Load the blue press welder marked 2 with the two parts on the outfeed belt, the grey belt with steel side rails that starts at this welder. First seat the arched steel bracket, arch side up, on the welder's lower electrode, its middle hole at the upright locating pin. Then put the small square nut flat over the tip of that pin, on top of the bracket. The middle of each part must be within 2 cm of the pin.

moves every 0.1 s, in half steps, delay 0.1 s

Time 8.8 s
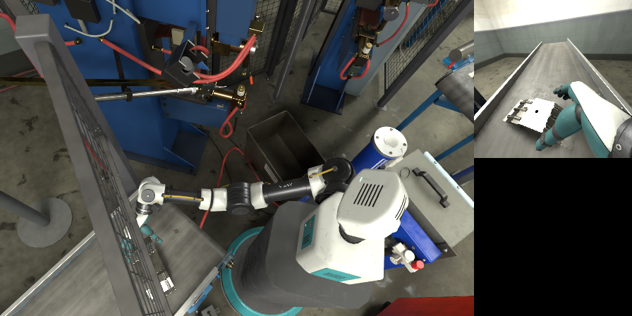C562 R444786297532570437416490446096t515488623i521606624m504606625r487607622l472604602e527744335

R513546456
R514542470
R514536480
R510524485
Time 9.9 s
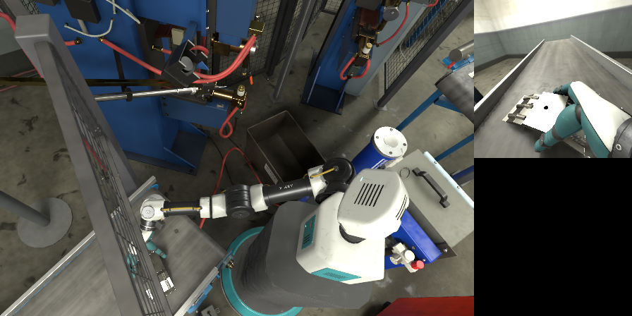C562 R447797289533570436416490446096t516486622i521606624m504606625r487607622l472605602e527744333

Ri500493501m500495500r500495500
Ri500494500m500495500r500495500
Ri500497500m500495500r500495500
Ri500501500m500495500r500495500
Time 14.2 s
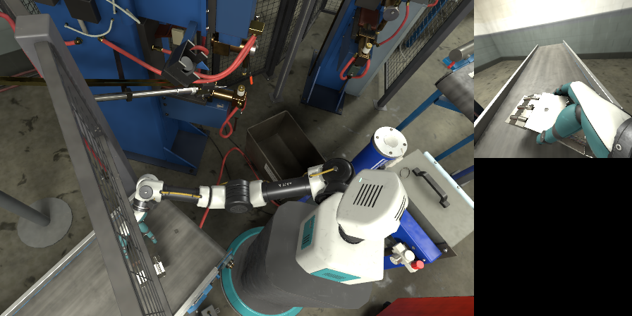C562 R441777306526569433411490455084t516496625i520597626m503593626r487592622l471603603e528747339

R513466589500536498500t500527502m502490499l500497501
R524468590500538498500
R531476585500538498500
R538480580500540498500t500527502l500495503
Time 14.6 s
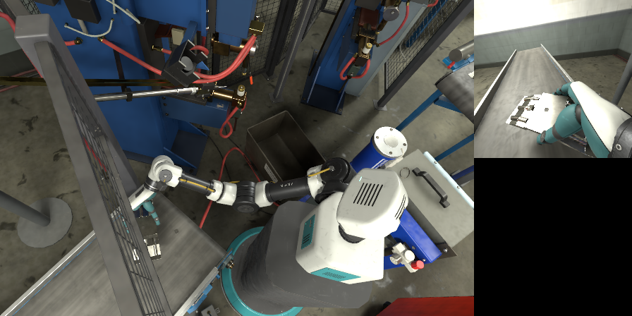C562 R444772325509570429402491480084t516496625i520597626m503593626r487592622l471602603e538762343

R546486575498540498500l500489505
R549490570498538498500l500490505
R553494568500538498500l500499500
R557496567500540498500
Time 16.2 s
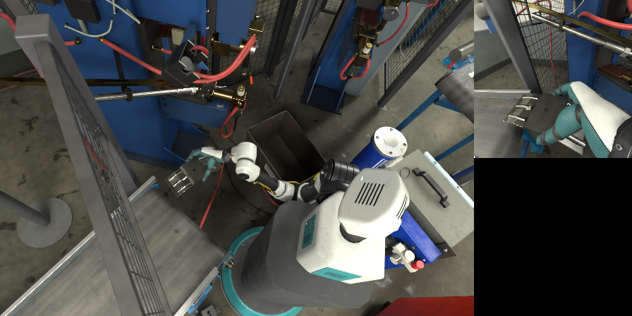C562 R491778380440569460441496581084t516495625i520596626m503592626r487592622l471601604e597790353

R566512558500540500500
R564512558498540500500
R562512559498540500500
R560512559500540498500
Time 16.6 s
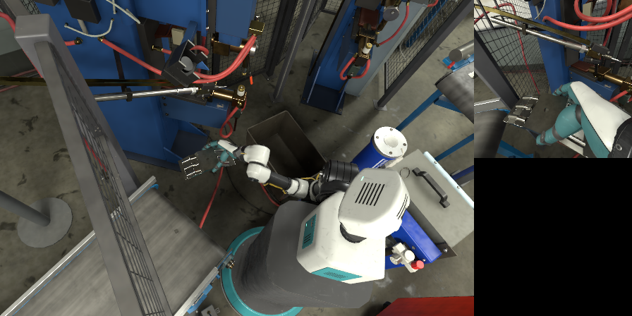C562 R504781394431569478466497594084t516495625i520596626m503592626r487592622l471601604e613788358

R558512559500540498500t497527502m503491499
R558514559500540500500
R556514559500540500500
R556512561500542500500
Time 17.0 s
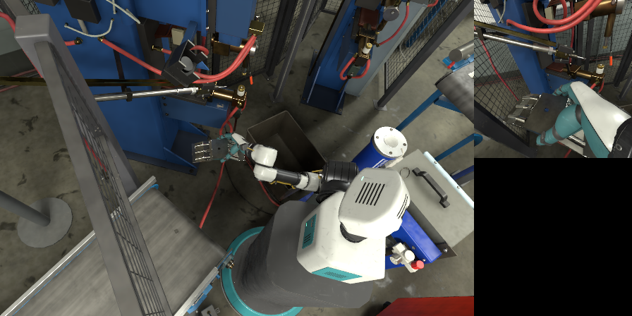C562 R516785407428569497494498600085t516494625i520595626m504592626r487592622l471601604e625783367

R552510560500542500500
R552512560500542500500
R550512560498540500500
R548510560498540500500
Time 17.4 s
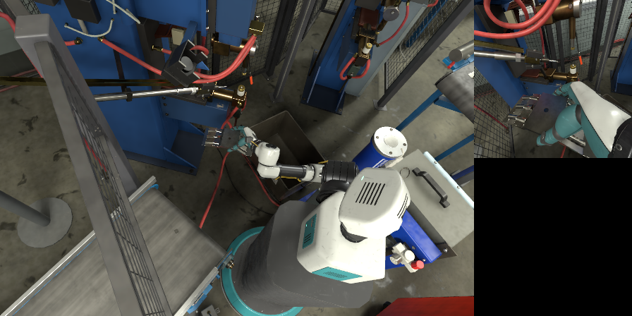C562 R527788421430569517523499597085t515494625i521595626m504592626r487592622l471601604e632777376

R546510561500542500500
R544510561500542500500
R542508559500540500500
R540506559500540500500
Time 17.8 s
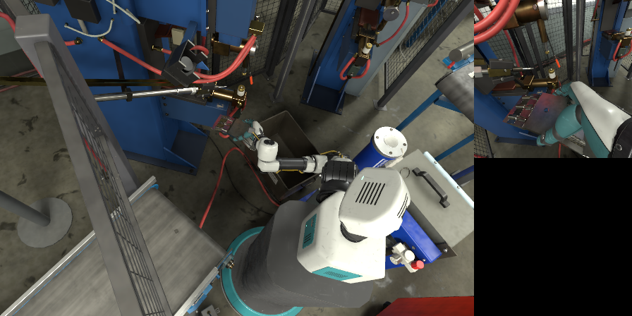C562 R537791434438569536549499587085t515494625i521595626m504592626r487592622l471601604e632772384

R540508559500542500500
R537508556500540500500t499528502l501498501
R537506556500540500500
R535504554500540500500
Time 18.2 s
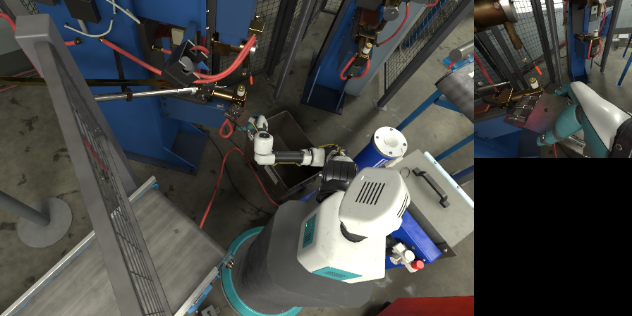C562 R546794448450569552572500569084t515494625i521595626m504592626r487592622l472602604e629770390

R533502554500540500500
R531504553500540500500i499483501l499498501
R528502545500536500500
R525500539500534500500
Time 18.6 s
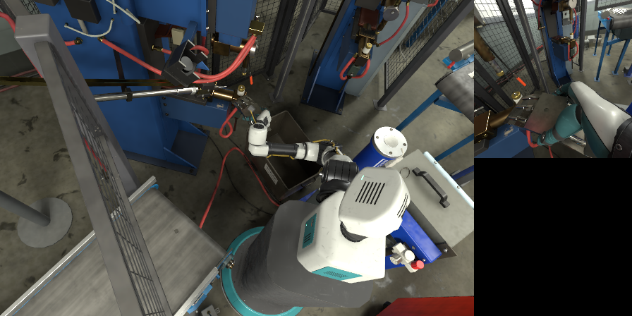C562 R553795459466570563589500547084t515494625i521595626m504592626r487592622l472603603e622770393

R518498528500526500500
R512496519500518502500
R507496507
R502494502502504500500
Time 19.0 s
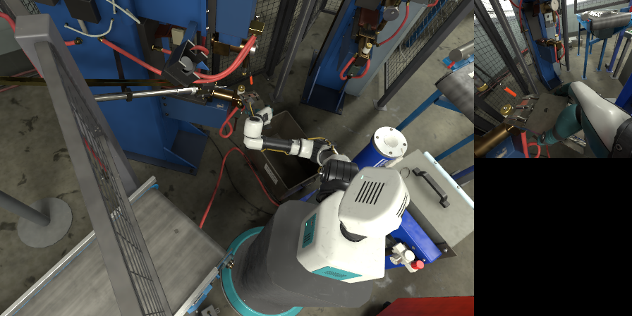C562 R556796464475570567594501534084t515494625i521595626m504592626r487592622l472602603e618770394

Rt501527502m501491499l499497502
hold
hold
Ri499482501l499498501
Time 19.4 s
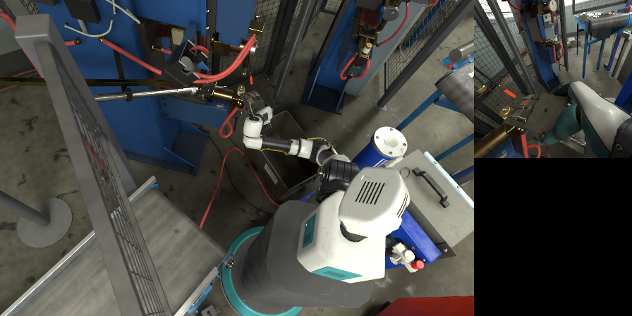C562 R557796465476570568594501533084t515495625i520595626m503592626r487592622l471602604e617770394

hold
R498494498l500499500
R496494499l500501500
hold
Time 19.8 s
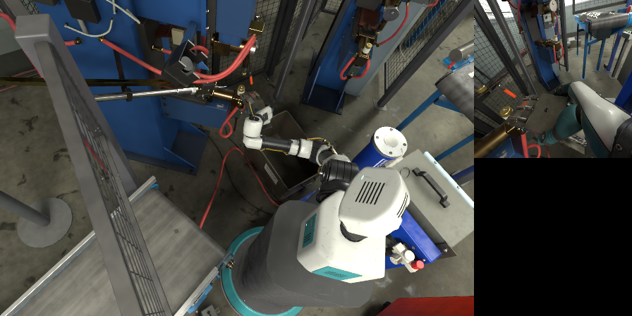C562 R556796465476570568594501533084t515495625i520595626m503592626r487592622l472603603e617770394

hold
hold
R492496515
R485498538m502491500l499498501
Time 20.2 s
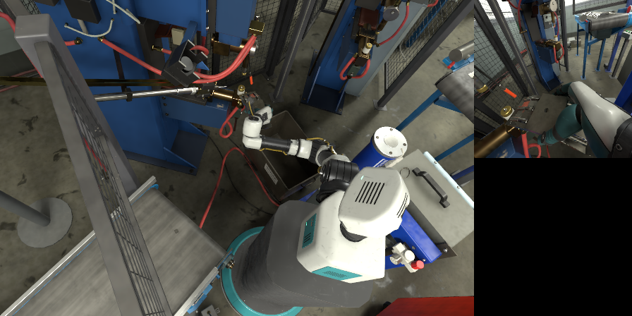C562 R556796466476570568594501533084t514495625i520595626m503592626r487592622l472604602e616770394

R476498562
R471500572
R468504579502502500500
R467508577
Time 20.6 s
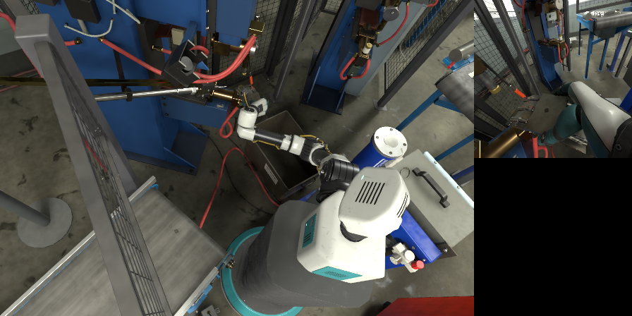C562 R550798481476570568595501533084t514495625i520595626m503592626r487592622l471604603e604770396

R471512572t503527502l498498501
R476514566
R481518557
R484516548
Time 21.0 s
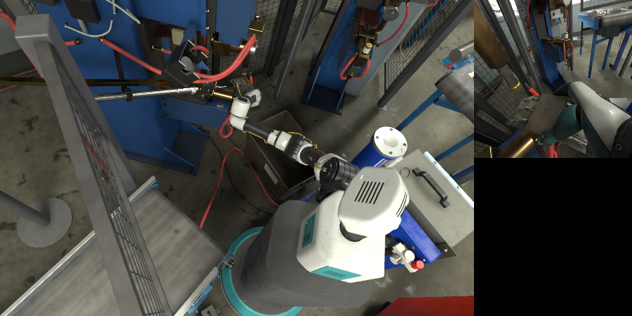C562 R545802494477570568595500532084t515495625i520595626m503592626r487592622l470603603e592769397

R486516536l500489505
R489514528
R493512521
R496508515i500481501l501496502
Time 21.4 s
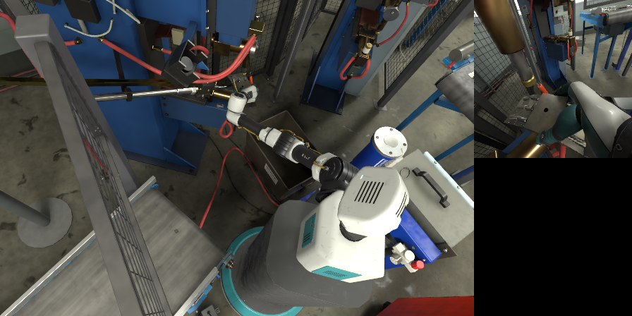C562 R542807503477569568595500532084t518495625i520595626m503592627r487592622l470597606e577764398

R497502504t498528502
R500494498
Rt497528502l502496502
Rt496528502l502504498
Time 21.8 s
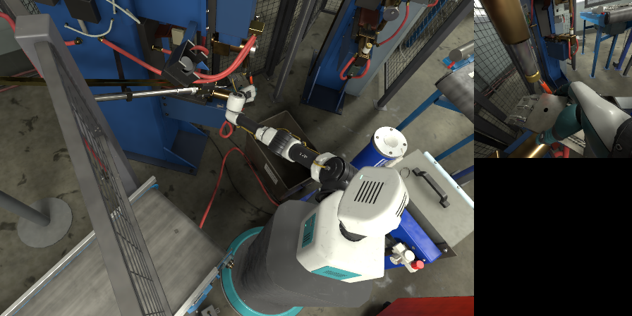C562 R541808504476569568595500532084t518495625i520595626m503592627r487592622l470599605e574762398

hold
Rt496527502l501499500
Rt499527502l500498501
R505490495
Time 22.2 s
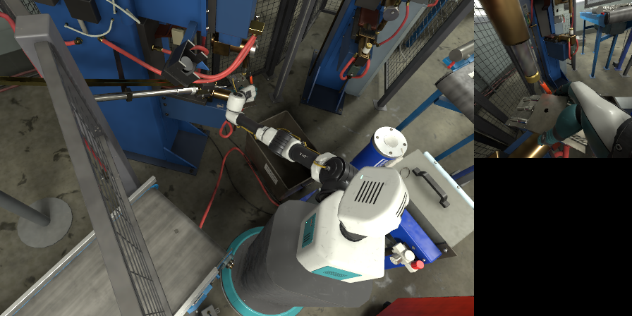C562 R541808504476569568595500532084t513495625i520595626m504592627r487592622l472603603e574762398

hold
hold
Rt502527502l499498501
hold
hold
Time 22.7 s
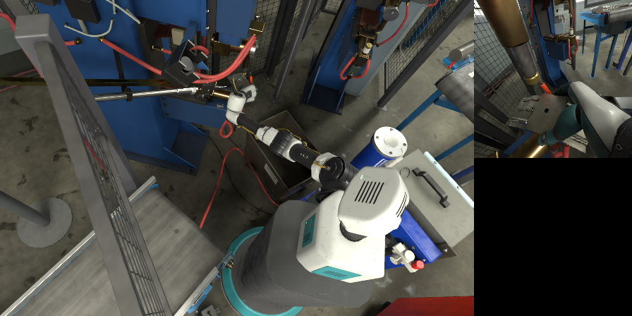C562 R542808504476569568595500532084t513495625i520595626m504592627r487592622l472604602e575763398

R501496496t503527502l499498501
R503498496500502498500
R503500496
R502500498
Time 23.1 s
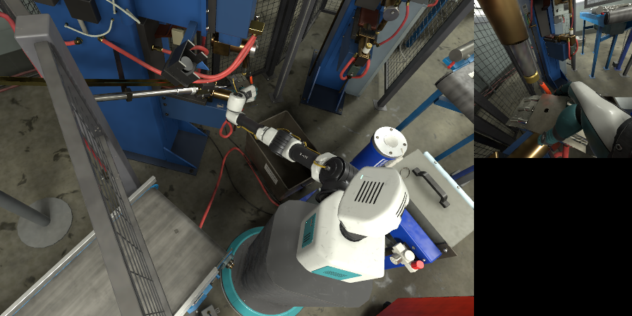C562 R542809504478570568595500532084t514495625i520595626m504592627r487592622l472603603e573762398

R501502496t503527502m501491499l498499501
R501500496
R503502496
R503502496
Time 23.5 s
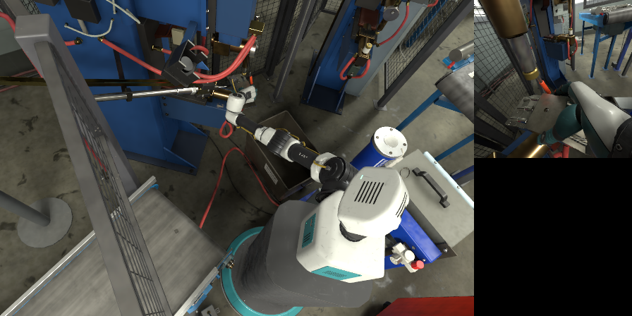C562 R542810504478570568595499532083t516495625i521595626m503592626r487592622l470604603e572761398

hold
hold
Rm501493499l501499501
hold
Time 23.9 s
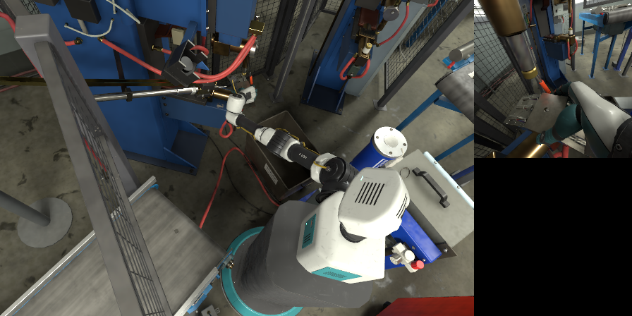C562 R542810504478570568595500532083t517495625i521595626m503591626r487592622l470603603e572761398

hold
R501498496t499527502l501497502
R501494496
hold
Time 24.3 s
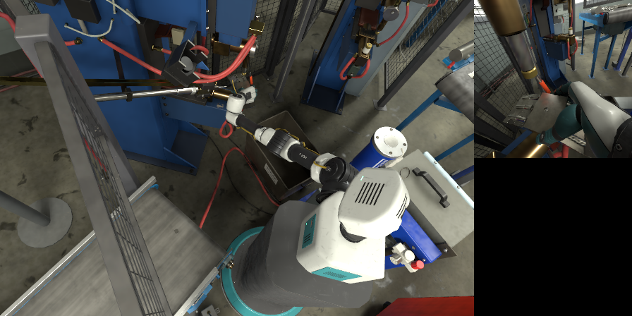C562 R542810504478570568595500532083t518495625i521595626m503591626r487592622l471603603e572761398

R501494496
R501496496
R501498496t498527502l500499500
hold
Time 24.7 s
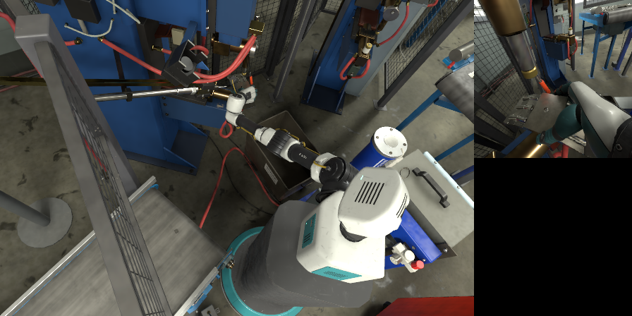C562 R542810504478570568595500532083t517495625i521595626m503591626r487592622l472602603e572761398

hold
hold
Rt496498500i500498501m500508500r500508500l499504498
Rt494485495i501511497m500513499r500513498l498506496
R501496496t494483494i501513497m500513499r500513498l499504497
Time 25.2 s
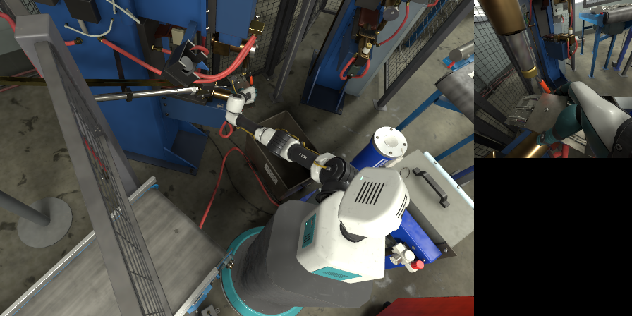C562 R542810504477570568595500532088t515493624i521597626m503595626r487596622l471604602e572761398

Rt494480490i501513496m500513498r500510498l499504497
R500496498t497489494m500510498r500506499
R502496498t500501500i500506498m500508499r500505499l500500501
Rt501508504i500503499m501505500r500504499l501498502
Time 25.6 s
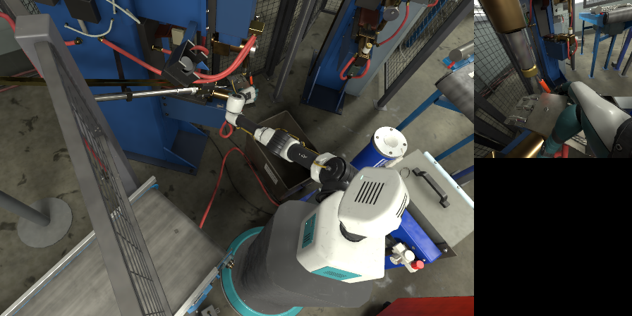C562 R542811504478570568595500531096t509474616i522611622m503612624r487609620l470609599e571761398

Rr500504500l500498502
Rt500505502i500501499r500503500l500499500
Rt500502501r500502500l500501499
Rl500501499
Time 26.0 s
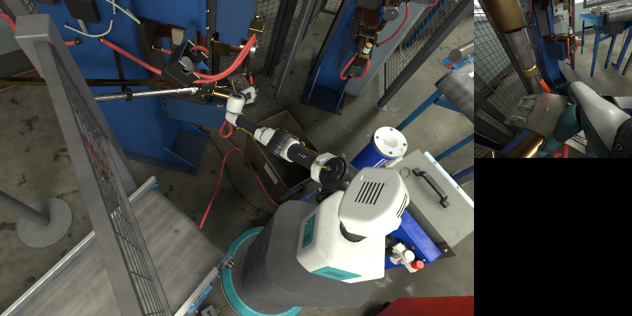C562 R542811504478570568595499532096t510483620i522614621m504615624r487614619l471606601e572761398

Ri500499501l499504497
Ri500498502
Ri500499501
R501492496i500501500
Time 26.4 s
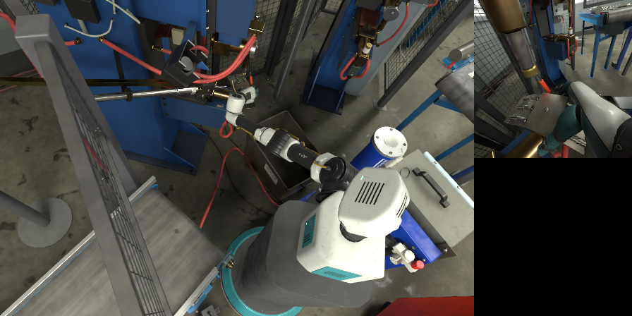C562 R542811504478570568595500532096t510483621i522613621m504615624r487614619l471607600e572761398

R503476492l499502498
R506456485l499501499
R514442470501500496500
R520438455501500490500
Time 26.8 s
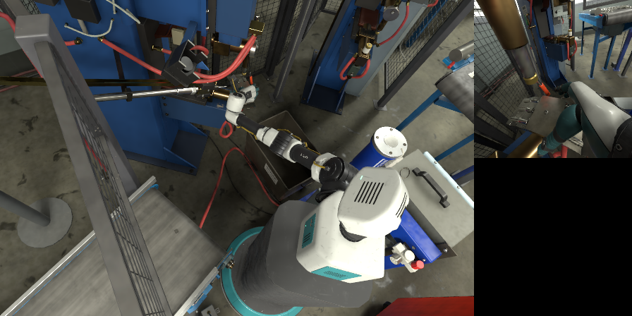C562 R543804501478570568595499532096t510483621i522613621m504615624r487614619l471606601e579765398

R521450445500500488500
R519464447500500488500
R517478456499500490500
R512484468499500492500
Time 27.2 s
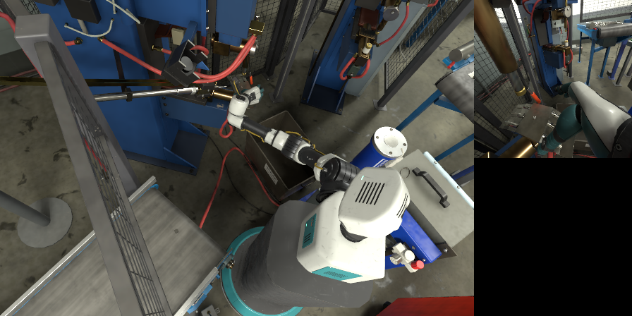C562 R547796491484571568594491532096t510483621i522613621m504615624r487614619l471605602e590769397

R508490483
hold
hold
hold
hold
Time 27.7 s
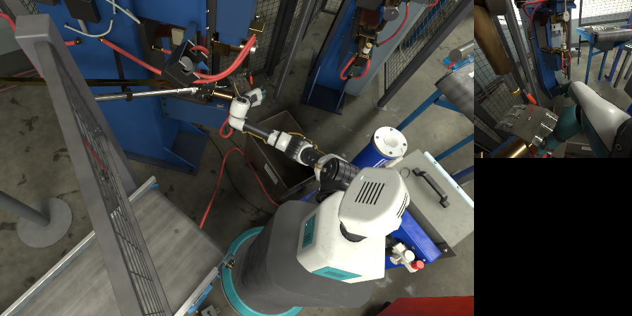C562 R548796489485572568594489532096t510483621i522613621m504615624r487614619l471605602e592769397

R500496498
R498498498
hold
hold
hold
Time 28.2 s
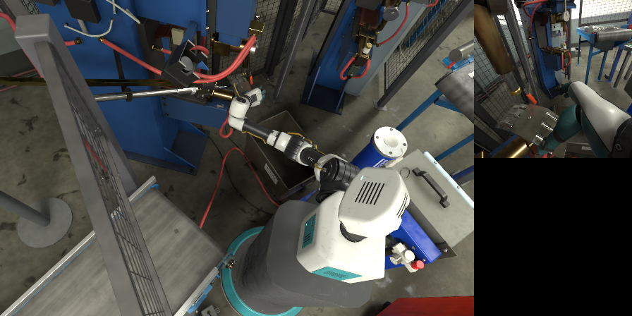C562 R547796489485572568594489532096t510483621i522613621m504615624r487614619l471606601e591769397

R502496498m500499500
Rt501501500i498499500m500482501r500492502l500501499
Rt503503501i496496501m500448489r500462500l502481507
Rt504504502i494494502m501435465r502434477l506449499
Rt504504502i495497501m502451454r503438451l508436472
Rm502478465r502465448l505455452
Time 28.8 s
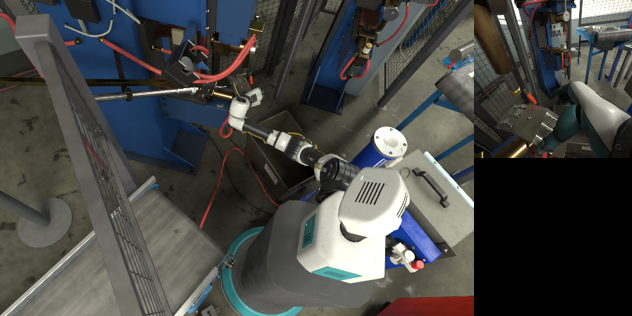C562 R547796489485572568594489532079t513486622i517605624m505555604r489561611l475569610e592769397

Rt501501501m501495485r501491468l502484460
Rm500498493r501499493
Rm500500494r500500498l501500497
R497496490500496500500t500513502i500489502r500500498l500501496
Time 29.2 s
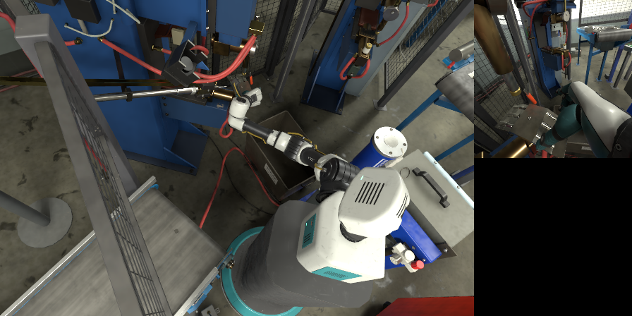C562 R547796489485572568594489532072t515487623i515606624m506544578r490540569l479538563e592769397

R491496475500486500500t500514502m500500498
R483494458500476500500t500514501i500487500
R477494444500468500500i500489493
R474494439500462500500i500489489
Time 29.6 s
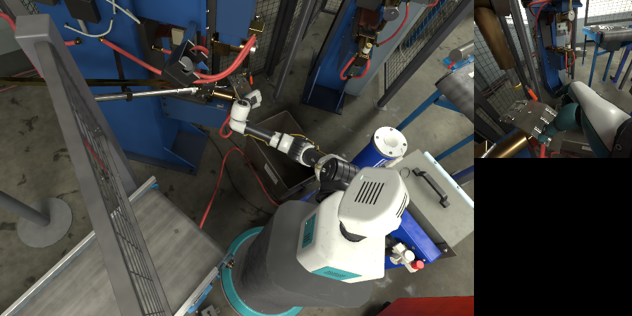C562 R545796485479572566591489540054t515500625i515594626m506544574r490540566l478539560e597771396

R472496435500460498500i501488484
R472494435500460498500t500499497i501490488
R470496435498460500500t500504494i501490493
R470496437498460500500t501510486i501491498
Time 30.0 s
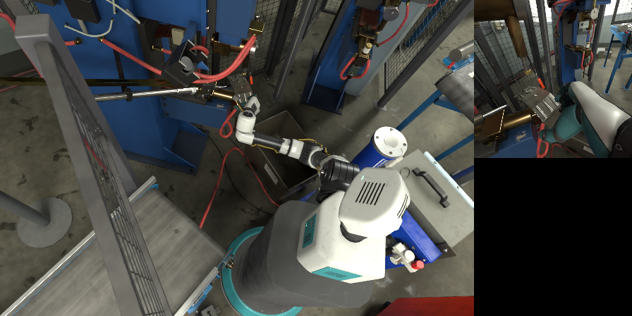C562 R538795470461572557574489566041t515504624i516576609m506544574r490540566l478539560e611773393

R470496437498460498500t501511484i501495500
R470496435500460498500t501510487i501495500
R470494437500460500500t500509493
R470496437500460500500t501510498
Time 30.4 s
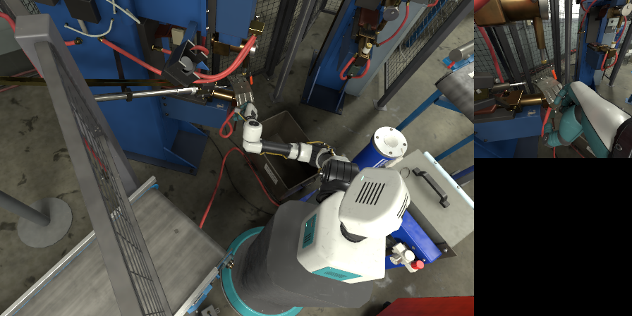C562 R531795457447573543553489584024t516517608i517569608m506544574r490540566l478539560e620772390

R468496438498460498500t500501499i500498499
R468496436498460498500t500504498i501493497m500500498r500500498l501500498
R468494438500460500500t501502500i499500500m501500500r500500499l501500500
R468496438500460500500t501503500i500501501m500500501r500500501
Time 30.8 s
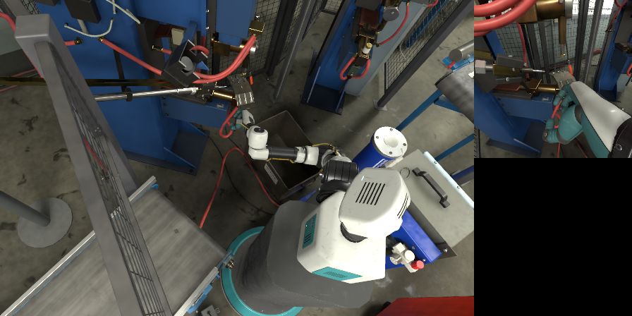C562 R524794444438574526527489596016t516523606i518564606m506543573r490540565l479539559e626772389

R466496438500460500500t500500501i499502501m500500501r500500501
R466496438500460498500t500502500i500501500
R466496440500460498500i500501500
R466496440500460498500
